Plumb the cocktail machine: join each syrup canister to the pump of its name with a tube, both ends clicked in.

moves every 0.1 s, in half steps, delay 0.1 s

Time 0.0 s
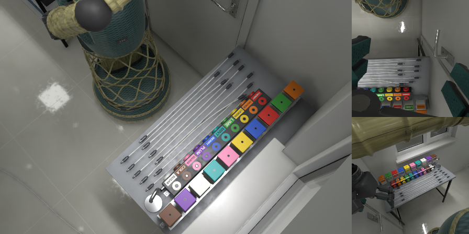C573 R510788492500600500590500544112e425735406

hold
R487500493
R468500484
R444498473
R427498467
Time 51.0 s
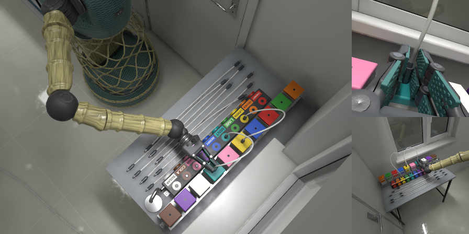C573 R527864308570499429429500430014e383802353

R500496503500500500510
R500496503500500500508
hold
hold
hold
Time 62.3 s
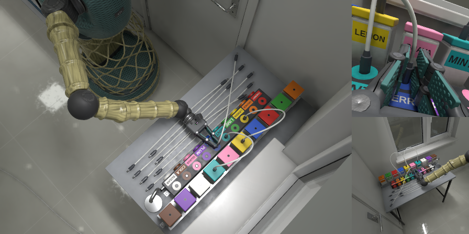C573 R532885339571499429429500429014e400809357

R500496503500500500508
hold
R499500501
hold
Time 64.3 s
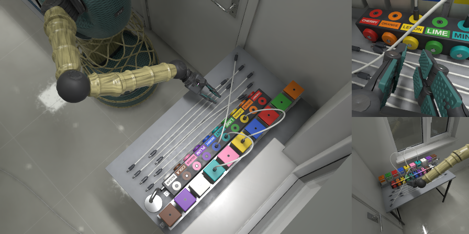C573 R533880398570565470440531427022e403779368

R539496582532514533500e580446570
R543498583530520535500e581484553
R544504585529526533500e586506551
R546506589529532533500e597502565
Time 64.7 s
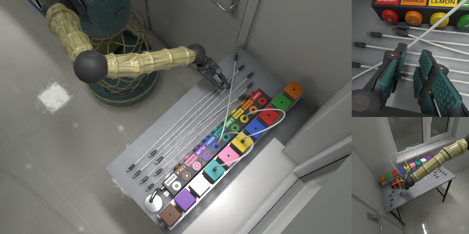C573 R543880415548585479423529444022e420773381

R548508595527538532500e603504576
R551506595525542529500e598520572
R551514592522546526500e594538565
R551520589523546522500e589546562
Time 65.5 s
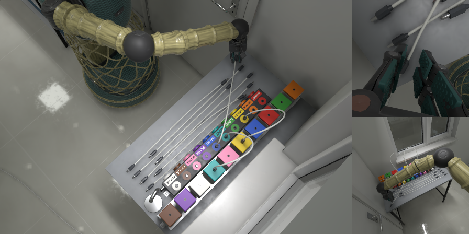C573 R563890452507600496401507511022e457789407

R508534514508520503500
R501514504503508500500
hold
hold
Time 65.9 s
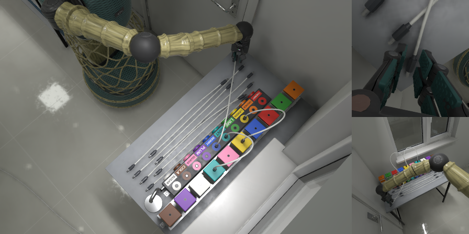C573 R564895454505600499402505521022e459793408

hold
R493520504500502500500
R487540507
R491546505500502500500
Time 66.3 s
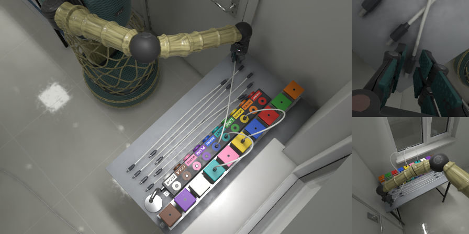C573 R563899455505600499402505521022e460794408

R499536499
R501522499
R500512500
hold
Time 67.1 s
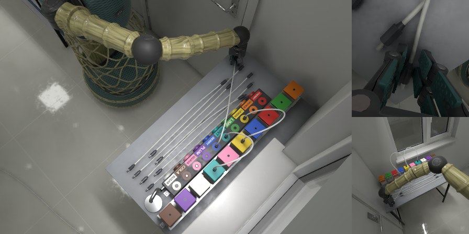C573 R563905455505600499403505522015e461797408

hold
hold
hold
R497476497
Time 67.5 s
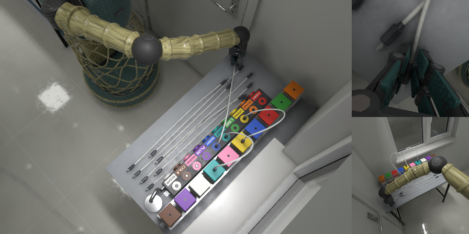C573 R563905455505600499403505522014e461797408

R496452490499498499500
R489432474489488497500
R484426460477474497500
R479428448470464495500
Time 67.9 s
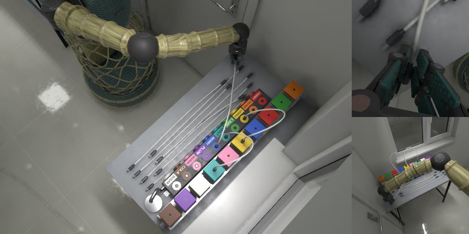C573 R561892450508599492401509512014e456787407

R478432439466460493500
R476438431463460490500
R474446429464460488500
R475450427464460485500
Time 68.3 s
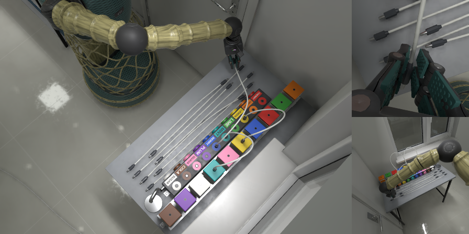C573 R555878433523592468404515475014e446771406

R477452423464462482500
R477456420464464479500
R477460420464466476500
R478462419461470473500
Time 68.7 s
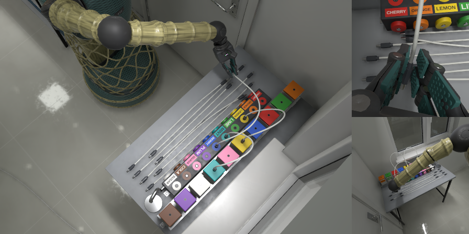C573 R550868416547575454418519446014e433758404

R480462417460472472500
R481466416458474471500
R484468413460478469500
R488470412458482468500
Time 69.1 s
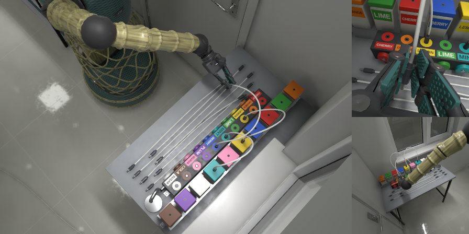C573 R546861397570548446433516427014e422754397

R493472411457484466500
R498478411454486466500
R505482407454488469500
R522490413461490473500
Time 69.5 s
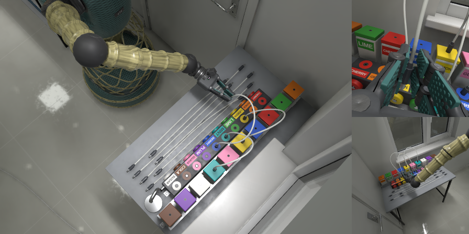C573 R546857380581517444443506418014e417763385

R540498420469494479500e522558474
R561502431482498487500e537548493
R578500440e542540504
R585500444e544538508
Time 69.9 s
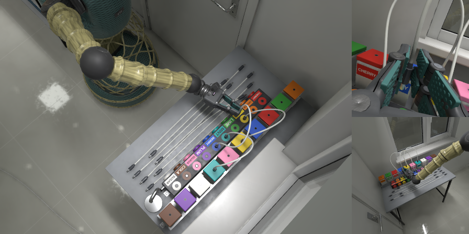C573 R558857365584501446446500416014e423774382

R584500446e544538508
R569500454e538534508
R552498467
R529496484
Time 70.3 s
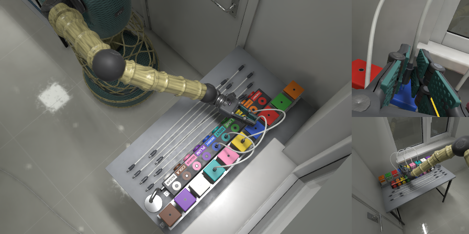C573 R573857356584501446446500416014e430780384

hold
hold
hold
R500506497497500500500
R500514494496500498500
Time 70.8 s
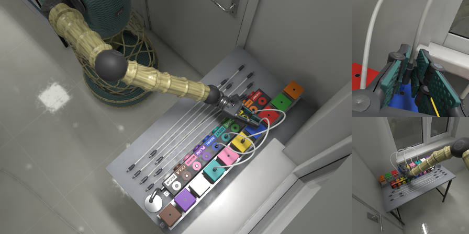C573 R574857355584501446446499416014e431782384

R502518496
R501518499
R500520503
R499526501501500501500
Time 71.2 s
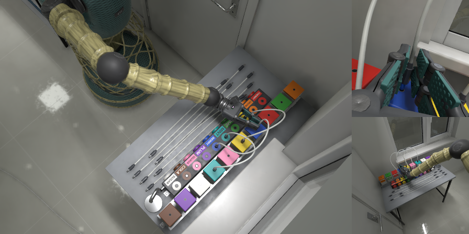C573 R574860355584499446446499416014e432785383

R501532499503500503500
R503534497504500504500
R503536500
R504544499503500506500e513512505
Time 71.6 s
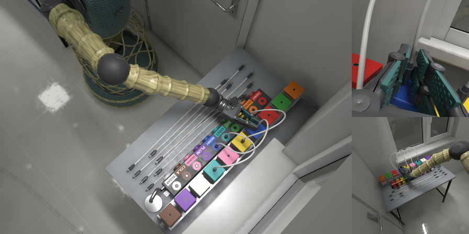C573 R574863355584499446446499416014e433787382

hold
R504532499
R503516500503500506500
R501500499501500501500
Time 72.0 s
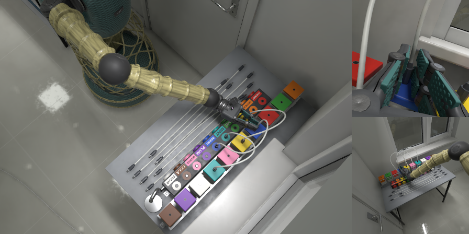C573 R574863355584499445445499416014e434787383

R500496500
hold
R501496501
hold
R501496501499500499510
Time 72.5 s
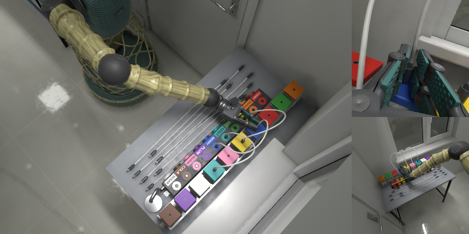C573 R574863354584500445445499416014e433786383

R499496501499500499508
hold
hold
hold
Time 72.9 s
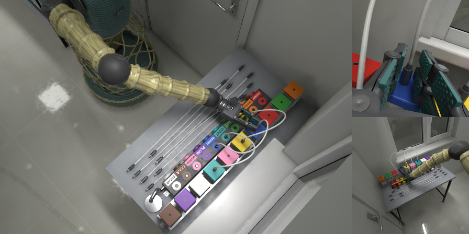C573 R574863354584499445445499416022e433786382

hold
R496500504
R481500515
R463500524
R440498538e470468495
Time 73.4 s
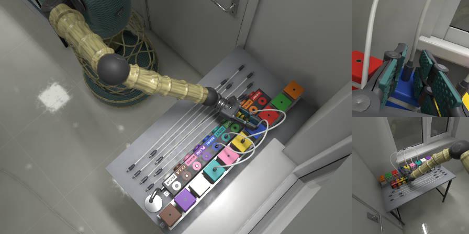C573 R570863357584499445445499416022e431784382

R425498549e465462495
R418498556e462464492
R417500551500500503500e462464492
R414502537495506515500e467448509
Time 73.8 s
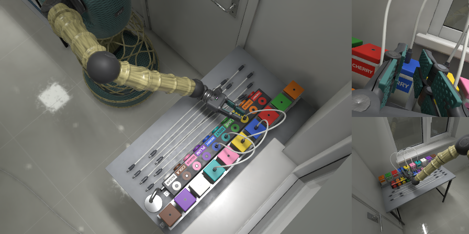C573 R552863368584500446446499416022e423776380

R413502522491514528500e475432526
R411500505489520538500e478420540
R408504488490522545500e480416549
R409508473493524548500e483416555
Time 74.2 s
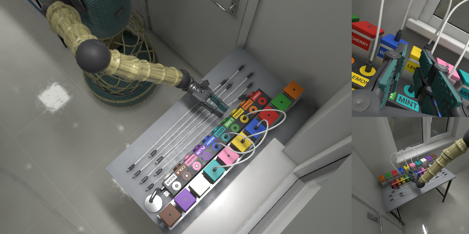C573 R533864369575516435439478424022e417761387

R412508468497524549500e486422560
R413510466500524550500e487426562
R412510465503522552500e490432565
R412510459507520551500e488436563
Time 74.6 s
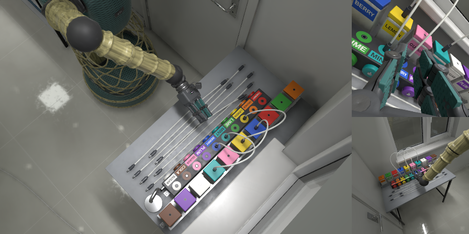C573 R514865362554538425439455434022e414746399

R412512459513518551500e490444562
R412512459517514550500
R413512458523508550500
R416514458528500547500
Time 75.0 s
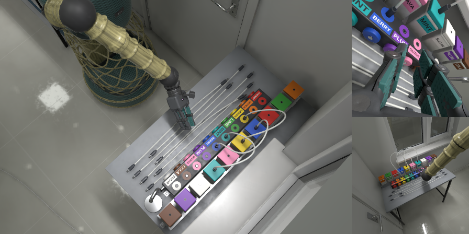C573 R496868353529561426452443433022e410735410

R419514458531492542500e479470528
R428512461529486533500e466480505
R436510467526480528500
R439512467526478525500
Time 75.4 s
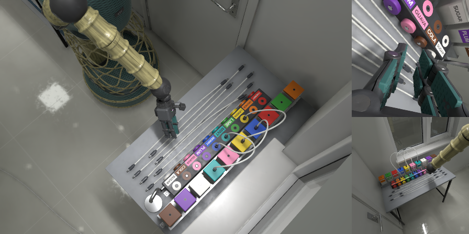C573 R480871345517581443474448419022e402731410

R436514464525474521500
R436516464524470519500
R436516464522466518500
R435518463522464518500
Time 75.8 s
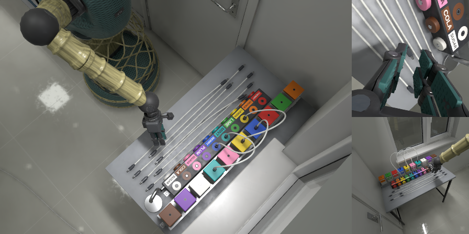C573 R466874337514591462499461408022e376739389

R432522460522460518500
R428526456521456516500
R426530457519452515500
R428532458517452515500
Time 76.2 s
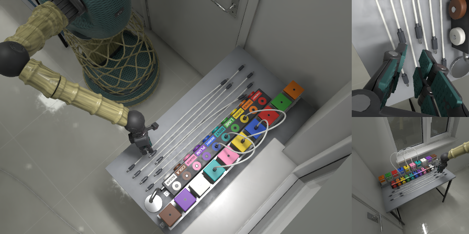C573 R451880328512597481532478408022e350756372

R432540460514452515500
R436550461514450515500
R451552469511454512500e473558471
R469550482507464510500
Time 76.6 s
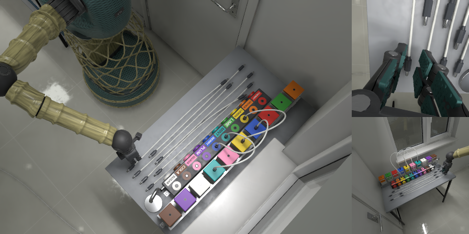C573 R437890320506600495564492424022e337772363

R489534494503476506500
R499512501
hold
hold
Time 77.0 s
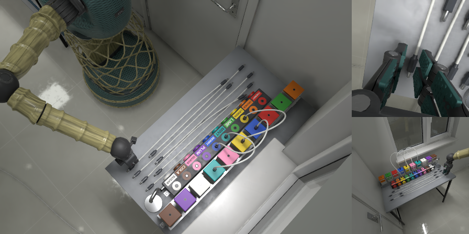C573 R435894319504600497572495431022e338775361

hold
hold
hold
R503498503
hold
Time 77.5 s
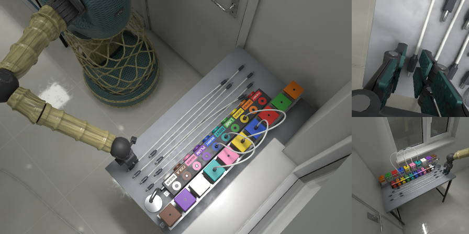C573 R436894319504600497572495431022e338775361

hold
hold
R507520493
R512540486499498501500
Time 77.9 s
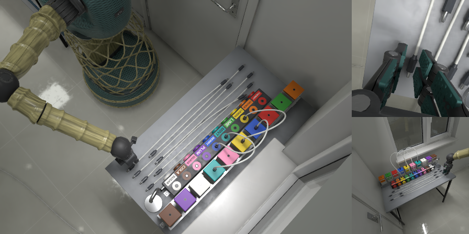C573 R436896319504600496572494431022e339776361

R510544488
R506534495500500500500
R501520501
R500510503
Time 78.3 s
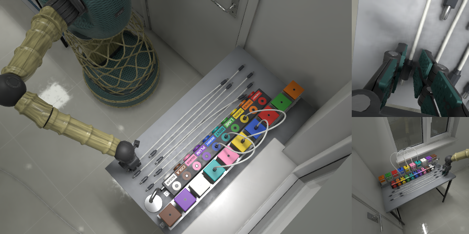C573 R438903317504600497572495431022e344779359

hold
hold
R500498500500500500478
hold
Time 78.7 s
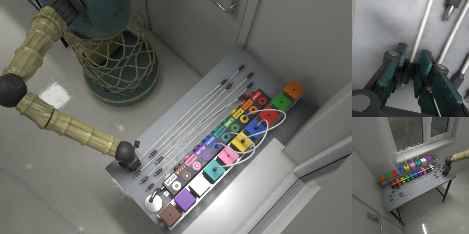C573 R438904317504600496572495431018e344780359

hold
hold
hold
hold
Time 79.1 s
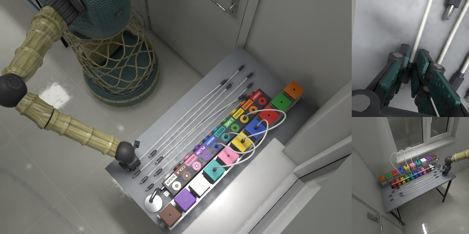C573 R438904317504600497572495431014e344780359

R503484503
R506468503499502499500
R513454505497516494500
R521448508496530490500
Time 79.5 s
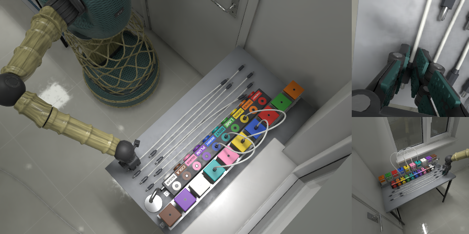C573 R439899317505600495569493428014e342777360

R531446509493542487500e505452523
R537450510491546484500e516446526
R542456510489548483500e529442531
R545464510485548481500e543438534
